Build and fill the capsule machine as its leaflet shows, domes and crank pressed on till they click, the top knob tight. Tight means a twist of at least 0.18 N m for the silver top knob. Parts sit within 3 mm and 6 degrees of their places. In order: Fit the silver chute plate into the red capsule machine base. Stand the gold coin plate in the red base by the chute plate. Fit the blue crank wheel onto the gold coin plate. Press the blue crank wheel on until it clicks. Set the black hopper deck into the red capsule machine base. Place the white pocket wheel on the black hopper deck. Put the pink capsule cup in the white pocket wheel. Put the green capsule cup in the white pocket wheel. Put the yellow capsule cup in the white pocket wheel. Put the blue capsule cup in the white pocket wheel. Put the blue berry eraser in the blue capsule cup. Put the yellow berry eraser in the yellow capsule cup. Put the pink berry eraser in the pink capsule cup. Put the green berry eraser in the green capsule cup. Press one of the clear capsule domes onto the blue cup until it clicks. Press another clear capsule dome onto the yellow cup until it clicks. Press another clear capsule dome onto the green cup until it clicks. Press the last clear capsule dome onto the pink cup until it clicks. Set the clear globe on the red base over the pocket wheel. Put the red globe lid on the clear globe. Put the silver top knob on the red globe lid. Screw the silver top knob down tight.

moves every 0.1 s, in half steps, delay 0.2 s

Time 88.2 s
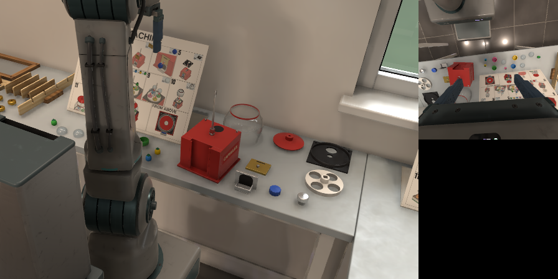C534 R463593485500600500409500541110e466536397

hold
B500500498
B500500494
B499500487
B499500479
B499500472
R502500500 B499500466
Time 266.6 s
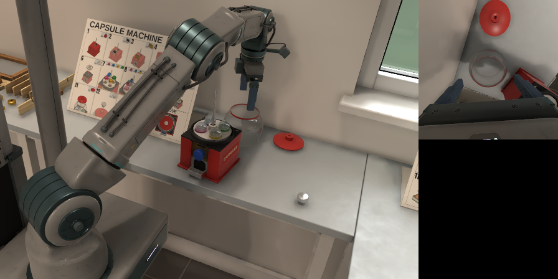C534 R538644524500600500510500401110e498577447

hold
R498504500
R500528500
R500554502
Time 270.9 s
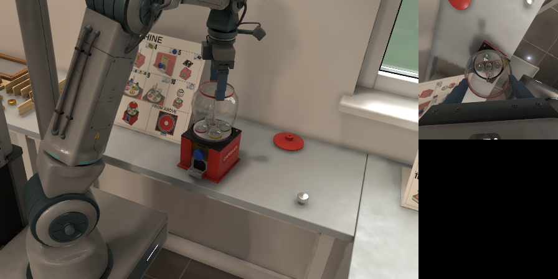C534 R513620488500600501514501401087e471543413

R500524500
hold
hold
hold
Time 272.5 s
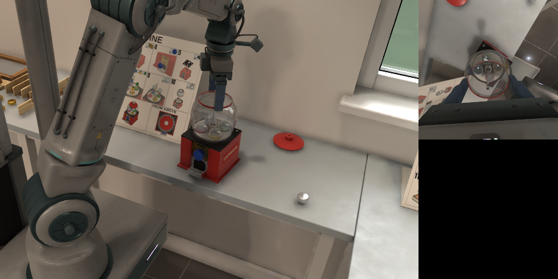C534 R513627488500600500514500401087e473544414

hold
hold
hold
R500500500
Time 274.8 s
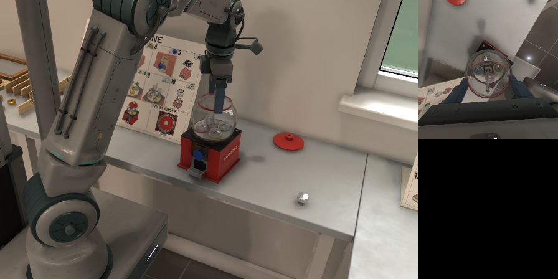C534 R513629488500600500514500401087e473545414

hold
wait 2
R500476500
R504454502500502500500
R519446508500514500500
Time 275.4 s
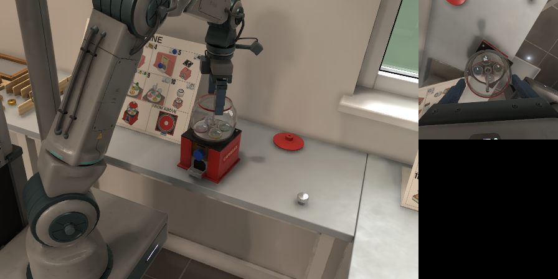C534 R513629488500600500514500401100e473545414

R540456517500530502500
R569476529501552506500
R588498537501568508500
R595518542501578508500
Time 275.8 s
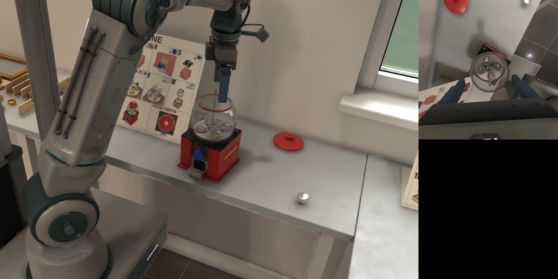C534 R517620490499600500504500400100e474545415

R595530544501580506500
R589538544503582506500
R583546543505586507460
R575552542507588505460
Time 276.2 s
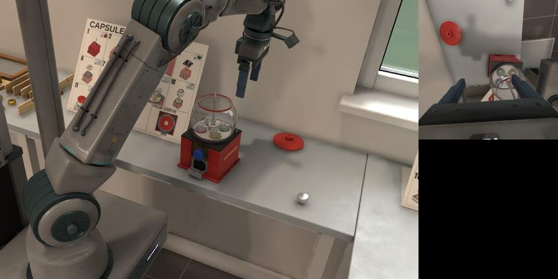C534 R535622497495600503454500411100e488555425

R569554541508588503460
R567558541508586503485
R565564543510586503500
R565570543510586501500
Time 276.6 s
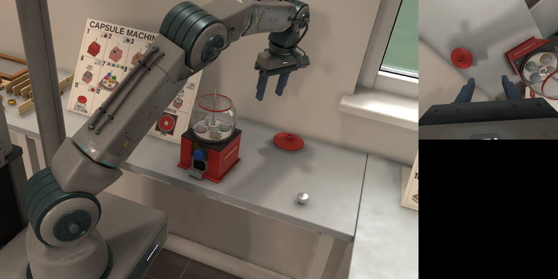C534 R552632506495599510411500454048e497566434

R565572543508582499500
R563580544506572499500
R557586542506558497500
R541578529504536499500
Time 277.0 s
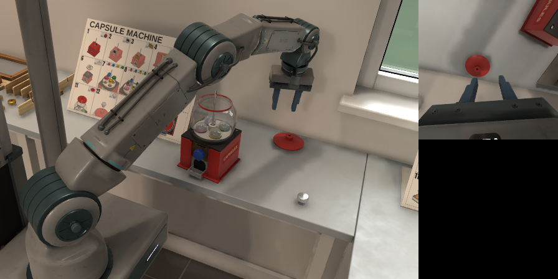C534 R565646514502598517401500512044e503578442

R522560517502518498500
R509534507
hold
hold
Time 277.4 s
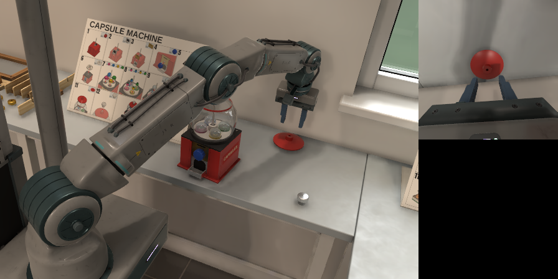C534 R574661520508598518409500541044e507591449

hold
hold
R500524498
R500548498
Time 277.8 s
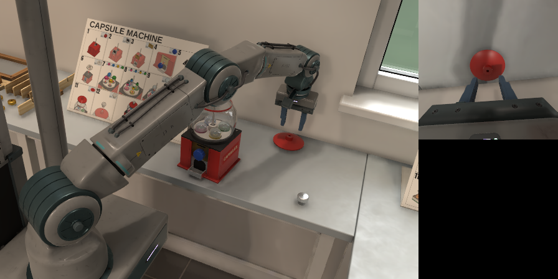C534 R574663521509598519409500541044e507592449

R500554498
R500538500
R500520500
hold
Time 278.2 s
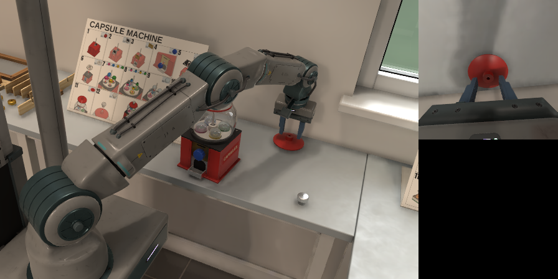C534 R575671521508598519409500541044e508594450

hold
hold
hold
R498500500500500500460
R498500500500500500460
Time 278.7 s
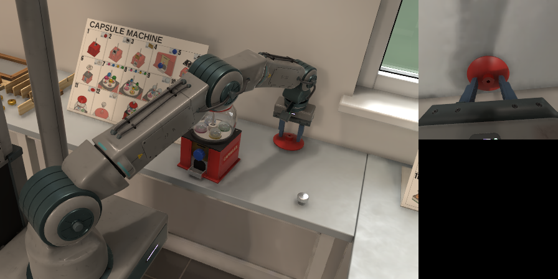C534 R575673521509598519409500541044e508595450

R500498500500500500467
hold
hold
hold
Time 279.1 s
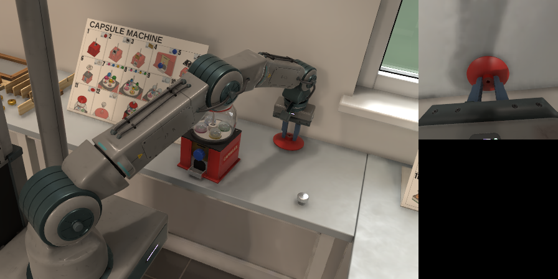C534 R575673521509598519409500541023e508595450

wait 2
R497474496
R489446493
R472412482500502500500
R453396474500504500500e453406476
R435384470500506500500e438392468
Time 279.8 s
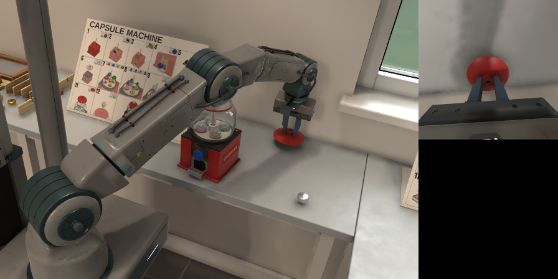C534 R573666520509598519409500541023e507592449

R425384470500506500500
R417388469498506502500
R413392469498506502500
R408396466498506500500
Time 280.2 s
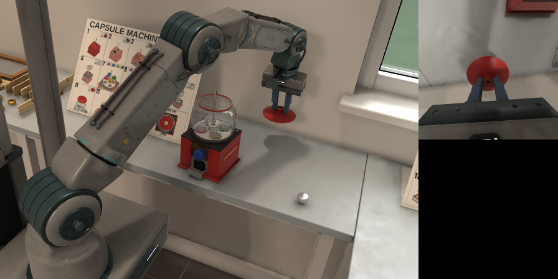C534 R560643514510598519410501544023e496572442

R404402466500506500500
R396410461500508502500
R394422458500508502500
R406442460498506500500
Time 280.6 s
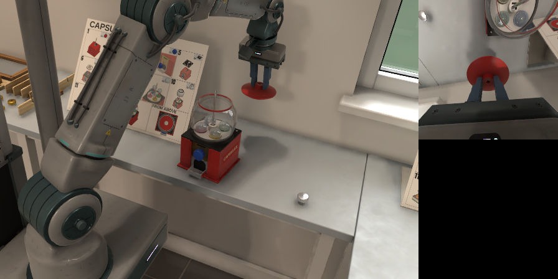C534 R541623508511598518413501548023e480555432

R426462466498504500500
R458482481
R485494494
hold
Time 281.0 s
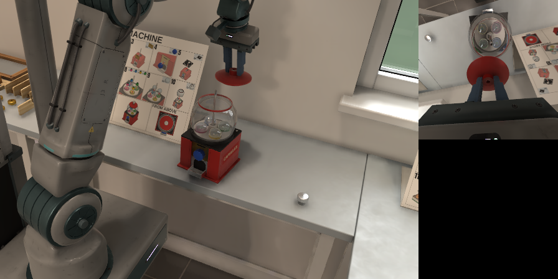C534 R523612501512598517415501552023e466544421

hold
hold
hold
hold
R483498478
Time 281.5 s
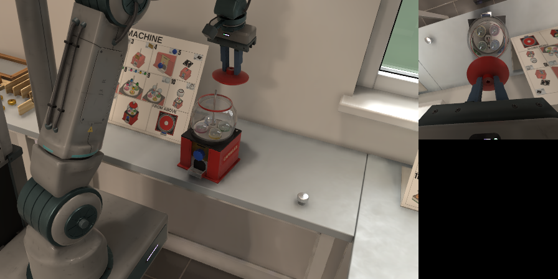C534 R522612501511598517415501552023e465544420

R465498455
R457496442
R462500449
R474508466
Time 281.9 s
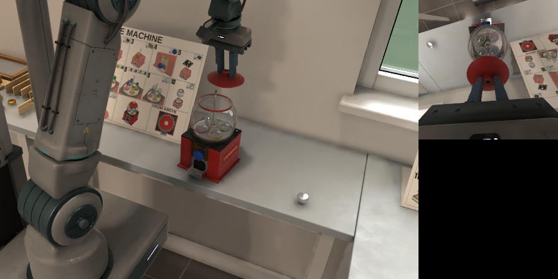C534 R518612495511598517415501552023e462542416

R486512482
R495510493
hold
hold
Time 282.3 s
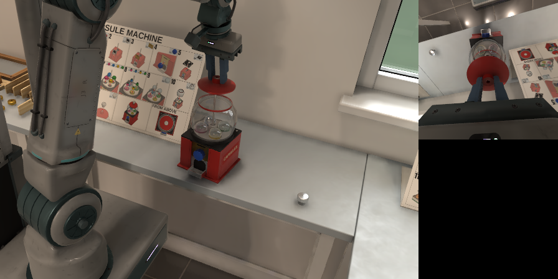C534 R513614489511598517415501552023e456539409

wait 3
R500502500
R500506500
R500510498
R500512498
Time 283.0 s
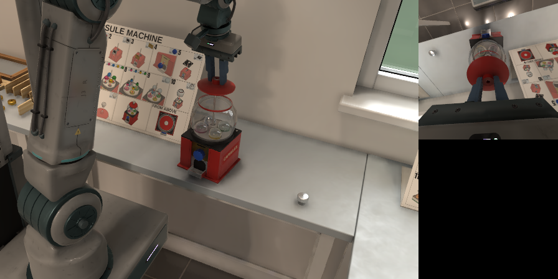C534 R513614489511598517415501552023e456539409

R500512500
R500510500
R500506500
hold
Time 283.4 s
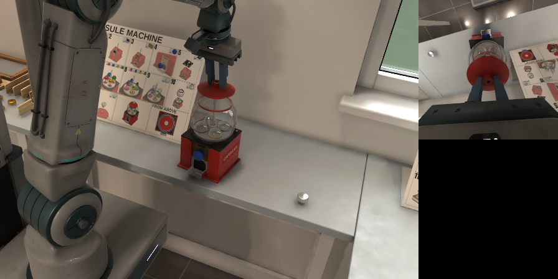C534 R513616489511598517415501552023e456539409

hold
hold
R500518500
R500536500502502500500
R500538500
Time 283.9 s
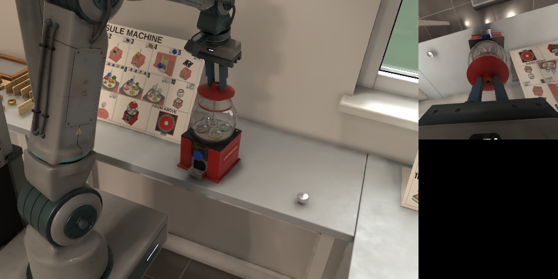C534 R513617489511598517415501552023e457539410

R500526498
hold
R500504500
hold
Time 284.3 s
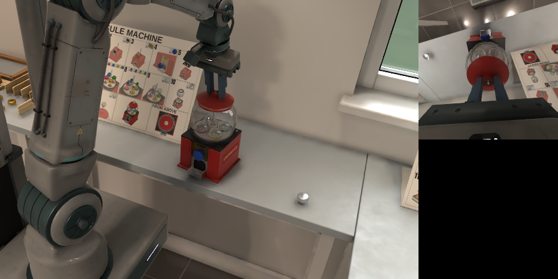C534 R513624489511598518415500553023e458540411

hold
R500500500500500500513
hold
hold
hold
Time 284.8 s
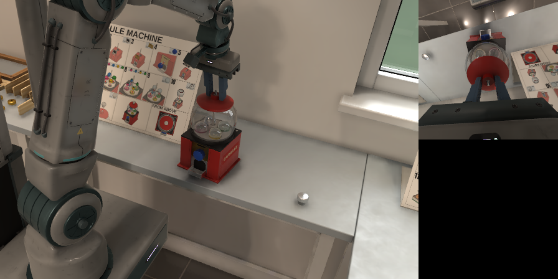C534 R513625489511598518415500553036e458540411

R498500498
hold
hold
hold
R502476500
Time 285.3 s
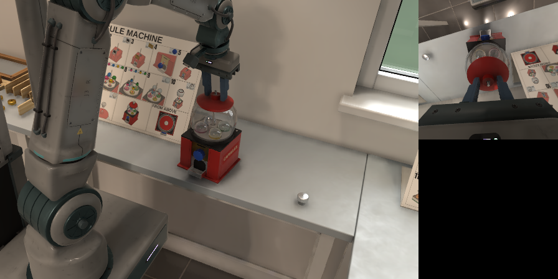C534 R513625489511598518415500553036e458540411

R504452502500498500500
R517440506498490500500
R537448509496480501500
R564474500494466503500
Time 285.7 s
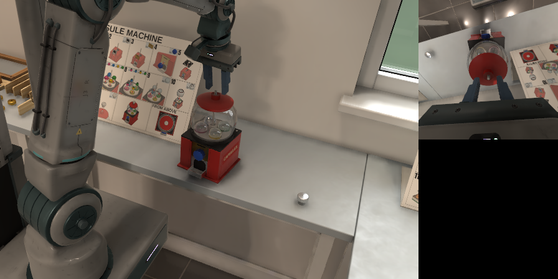C534 R513618489511598518414500552036e457539410

R583500484494456503500
R596532462492448503500
R600554444492446501510e560522522
R597570434490444501500
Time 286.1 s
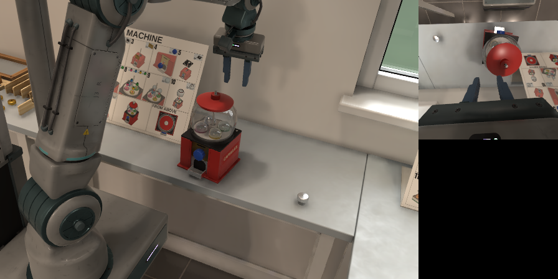C534 R527614488505599515404500529036e464542414

R593572431490446499500
R590576429490446499500
R588580427492448497500
R586584428492450497500
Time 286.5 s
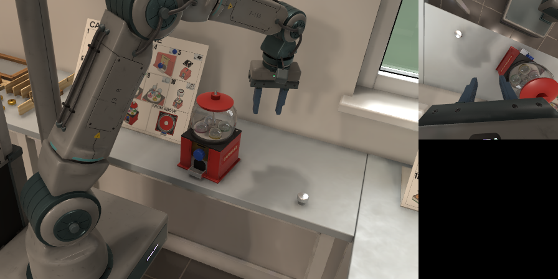C534 R546628474499600509400500490046e477547417

R583588432493452495500
R577596437493454495500
R566600444495460495500
R545594461496474498500
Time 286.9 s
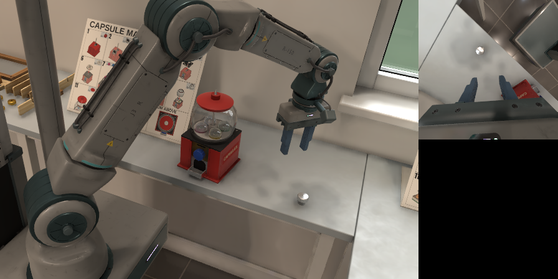C534 R563646459499600503410500457046e492554416

R525578479498486498500
R507546493498494498500
hold
R500500500
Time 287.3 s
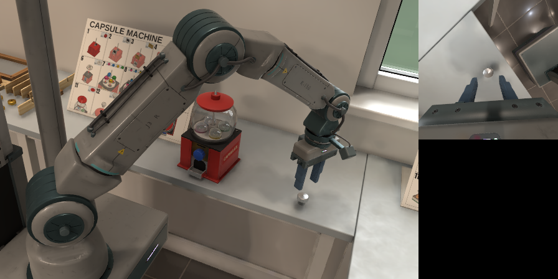C534 R571664452499600500419500442046e503562416

hold
hold
hold
R500524500
R500548500
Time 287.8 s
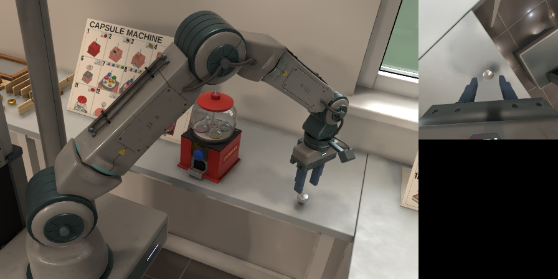C534 R571665452500600500419500442046e504563416

R498556498
R500538500e509514511
R498520500
hold
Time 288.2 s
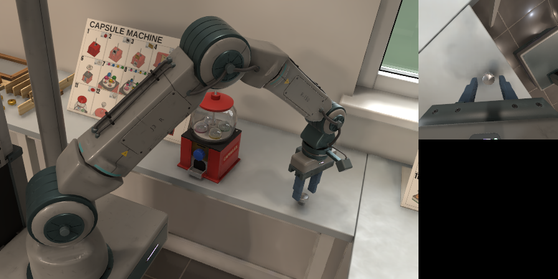C534 R572672452500600500419500441046e506566417

R500500498
hold
hold
hold
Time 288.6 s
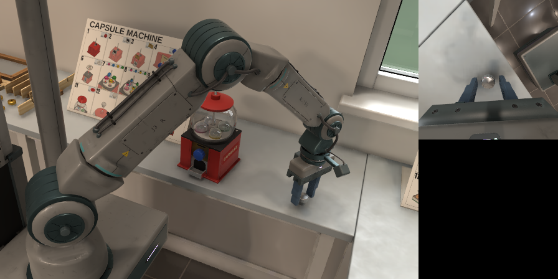C534 R571675452500600500419500442046e507567418

R500500500500500500460
R500500500500500500460
R500500500500500500462
hold
hold
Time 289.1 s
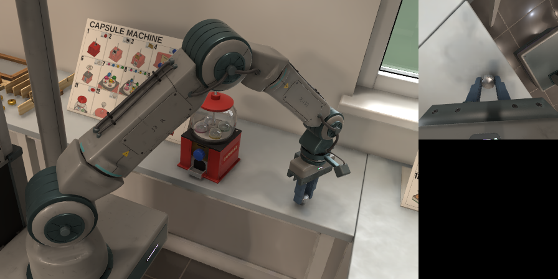C534 R572675452500600500419500442028e507567418

hold
R496472501500498500500
R491440505500496500500
R474408515500486500500
R457398525500474500500
R439394537500464500500
